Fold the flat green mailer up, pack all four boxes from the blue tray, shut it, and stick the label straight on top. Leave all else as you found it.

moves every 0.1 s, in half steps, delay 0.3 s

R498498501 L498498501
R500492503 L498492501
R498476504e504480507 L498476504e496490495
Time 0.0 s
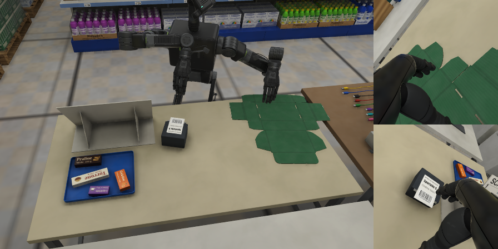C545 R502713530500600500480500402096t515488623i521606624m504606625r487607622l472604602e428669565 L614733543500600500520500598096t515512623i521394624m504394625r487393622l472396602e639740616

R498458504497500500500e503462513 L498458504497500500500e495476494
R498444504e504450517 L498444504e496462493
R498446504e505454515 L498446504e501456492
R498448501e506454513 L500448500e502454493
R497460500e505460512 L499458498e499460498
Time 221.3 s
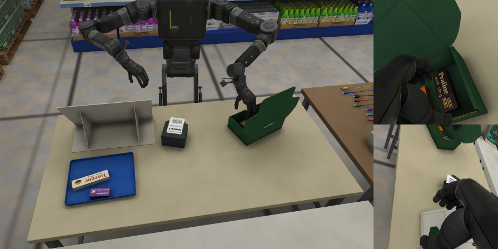C545 R440716541500600500596500471064t515507624i521586625m504587625r488587621l472588609e368677604 L577736509500600500431500573070t515496625i521411626m504411625r487411622l473409608e609665586

L486498499500478500500
hold
hold
hold
L501498502500500500500
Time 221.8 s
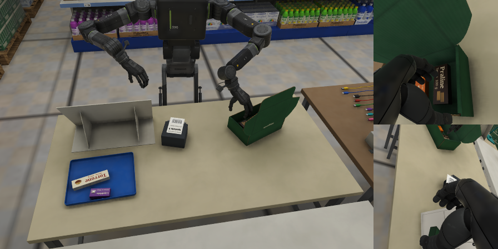C545 R440716541500600500596500471064t515507624i521586625m504587625r488587621l472588609e368677604 L573736507500600500416500554070t515496625i521411626m504411625r487411622l473409608e601666579

hold
B504497496
B510491490
B517484482
B523478476
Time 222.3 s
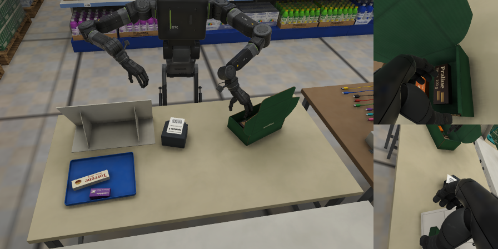C545 R440716541500600500596500470064t515507624i521586625m504587625r488587621l472588609e367677604 L572736507500600500416500554070t515496625i521411626m504411625r487411622l473409608e601666578

B530472469
B536467463
B541461457
B544457453
B547454449
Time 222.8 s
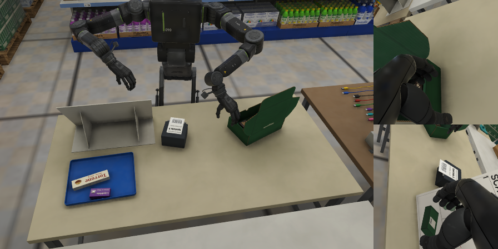C545 R418716533500600500592500461064t515507624i521586625m504587625r488587621l472588609e352677603 L547736487500600500422500562070t515496625i521411626m504411625r487411622l473409608e582666555

B548453448
B550450446
B550450446
B550451446
B549453448
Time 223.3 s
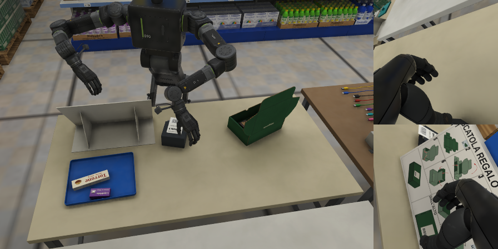C545 R375716524500600500583500445064t515507624i521586625m504587625r488587621l472588609e323677605 L492736454500600500434500576070t515496625i521411626m504411625r487411622l473409608e540666515

B547455450
B543458454
B537463460
B533468465
B527475471
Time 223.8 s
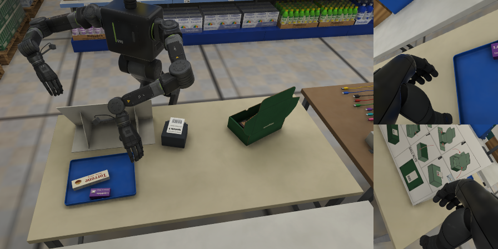C545 R329717523500600500572500430064t515507624i521586625m504587625r488587621l472588609e294677613 L431736433500600500450500587070t515496625i521411626m504411625r487411622l473409608e490666484

B521481478
B515487485
B508493492
hold
hold
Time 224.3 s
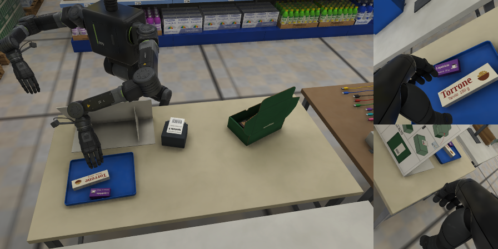C545 R306716527500600500564500423064t515507624i521586625m504587625r488587621l472588609e280677620 L399736427500600500459500591070t515496625i521411626m504411625r487411622l473409608e462665472

hold
hold
hold
L502536480t500497500i500503500m500503500r500503500l500503501
L507574462t500496500i500504500m500505500r500505500l500505501
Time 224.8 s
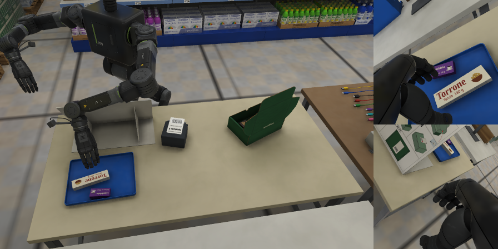C545 R305716527500600500564500423064t515507624i521586625m504587625r488587621l472588609e279677620 L398736427500600500459500591070t515496625i521411626m504411625r487411622l473409608e461666471

L511596464t500496500i500504500m500505500r500505500
L508592475t500496500i500504500m500504500r500504500l499504500e472546508
L505574488t500496500i500503500m500503500e474536506
L502548496t501500500i500500499m500501500
L503530500t501495500i500503500m500502500
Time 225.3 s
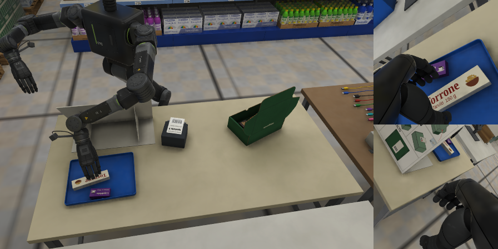C545 R305716527500600500564500423064t515507624i521586625m504587625r488587621l472588609e279677620 L399754420500600501459499591061t515492625i521416626m504416626r487416622l473414610e456675472

L501520502t500499500i500501500m500501500
L501510502t500495500i500503501m500502500
Lt499500500i500499500m500499500
L503498500i500499500m500499500
Lt500501500i500499500
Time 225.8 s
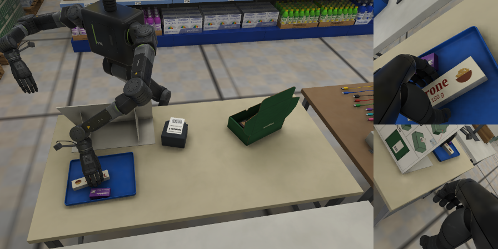C545 R305716527500600500564500423064t515507624i521586625m504587625r488587621l472588609e279677620 L399762419500600500459500591054t515488625i521419625m504419626r487417622l472416609e453679473

hold
hold
hold
L503498500
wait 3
Lt500495500i500506500m500506500r500506500l500505500
Lt500489500i500511500m500512500r500511500l500510500
Lt500492500i500508500m500508500r500508500l500507500
Lt500494499i500503499m500502499r500506500l500506500
Lt501489498i500504499m500501499
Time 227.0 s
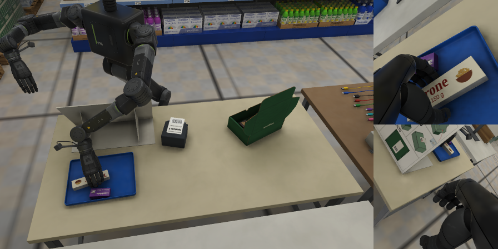C545 R305716527500600500564500423064t515507624i521586625m504587625r488587621l472588609e279677620 L399762419500600500459500591049t515485625i521421626m504421626r487421622l472419609e453679473

Lt501482495i500508498m500503498
Lt501482496m500504499r501503499
Lt501481496i500511498m500507499r501504499l500503500
Li500512498
Lt500482496r500503499
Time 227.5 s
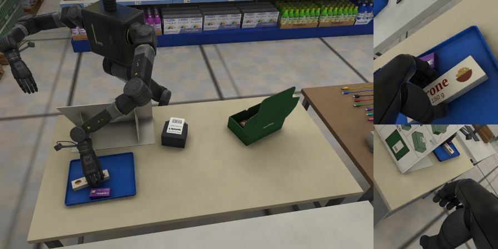C545 R305716527500600500564500423064t515507624i521586625m504587625r488587621l472588609e279677620 L399763419500600500459500591038t516478624i521426625m504426625r487427622l472427609e453679473

hold
L501480502
L501448502
L506418500500504500500
L508406503500512500500e539446490
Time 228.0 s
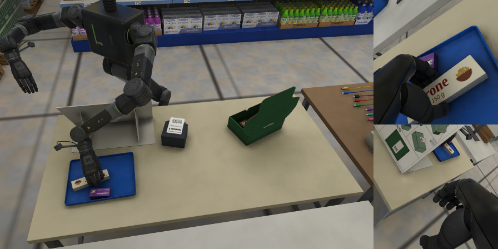C545 R305716527500600500564500423064t515507624i521586625m504587625r488587621l472588609e279677620 L399762419500600500459500591037t516479624i521427625m504427625r487428621l472429609e454679473

L518410508500520500500e556446494
L533422514500528500500e571452500
L556442523500532500500e596464510
L577464532500534500500e610474521
L591480538501534502500e621480534
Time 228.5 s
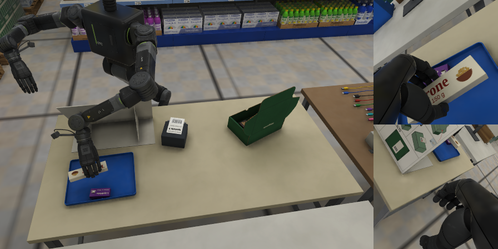C545 R305716527500600500564500423064t515507624i521586625m504587625r488587621l472588609e279677620 L401742420500600500469500595037t516479624i521427625m504427625r487428621l472429609e466667472

L595486540501534502500e620486545
L573490533500526500500t499481495i499510498m501505498e589490540
L537492516500514500500
L507496505
Ll501502500
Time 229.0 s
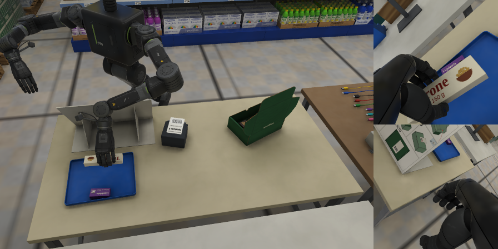C545 R305716527500600500564500423064t515507624i521586625m504587625r488587621l472588609e279677620 L422735429500600500498500600037t516479624i521427625m504427625r487428621l472429609e495662481

L498498501502500499500
L500498500
hold
hold
B498501502
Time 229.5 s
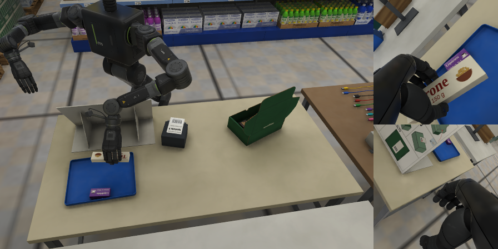C545 R305716527500600500564500423064t515507624i521586625m504587625r488587621l472588609e279677620 L424735430500600500502500600037t516479624i521427625m504427625r487428621l473430610e496661482

B494506506
B487512513
B479518521
B471523528
B465528534
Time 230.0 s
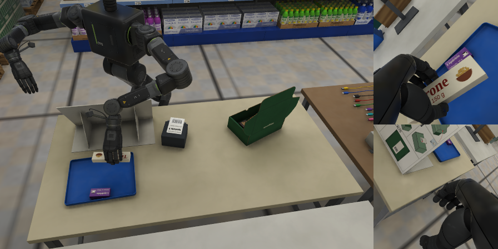C545 R307717526501600500565500424064t515507624i521586625m504587625r488587621l472588609e282677619 L427735431501600500501500600037t516479624i521427625m504427625r487428621l473430610e501661484

B459533539
Lt498481495m500505499l500501500 B455537544
B451540548
B447542551
B445543552
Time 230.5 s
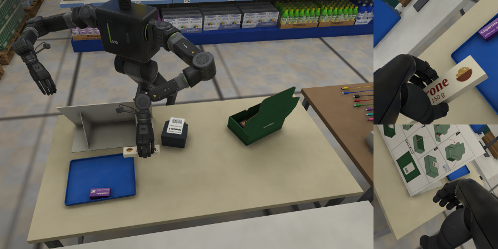C545 R336716524500600500573500432064t515507624i521586625m504587625r488587621l472588609e301677612 L467735443500600500489500599037t516479624i521427625m504427625r487428621l473430610e536661507

B443544554
B445543553
B446542552
B449541550
L496496501 B452538547
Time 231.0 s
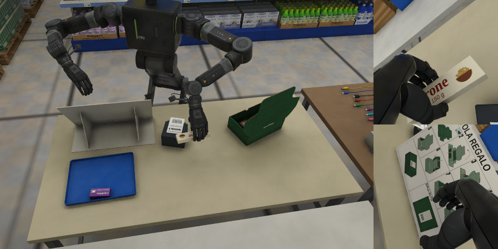C545 R383716526500600500585500448064t515507624i521586625m504587625r488587621l472588609e331677606 L527735472500600500470500596037t515479624i521427625m504427625r487427621l472430610e582661548

B456535543
B461531538
B467527533
B474522526
B481516519
